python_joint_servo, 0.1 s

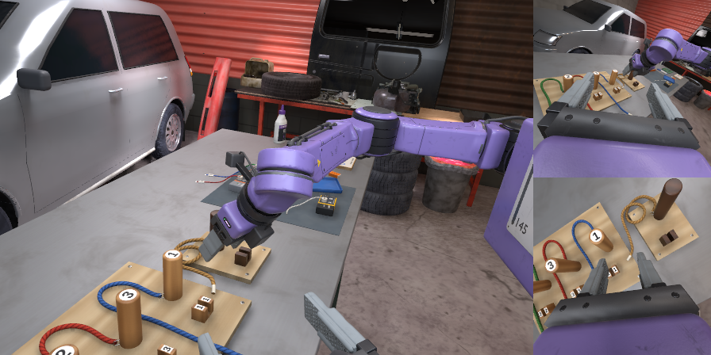R joints 91 6 89 73 17 118 61, 619 -20 137, 48 -32 -82, -57 -82 -1, 52. L joints 140 97 34 115 1 -41 108, 513 269 242, 54 -84 -7, -83 -55 13, 94. Torso joints 743. Camera 501 526 495, 8 -92 -38, -99 -12 8
right.servo_j([1.583, 0.110, 1.552, 1.277, 0.293, 2.054, 1.056])
right.gripper.move(0.052)
left.servo_j([2.449, 1.686, 0.592, 2.006, 0.022, -0.722, 1.884])
left.gripper.move(0.094)
torso.move(0.743)

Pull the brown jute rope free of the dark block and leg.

right.servo_j([1.613, 0.104, 1.553, 1.288, 0.310, 2.088, 1.042])
right.gripper.move(0.092)
left.servo_j([2.449, 1.684, 0.591, 2.006, 0.023, -0.720, 1.884])
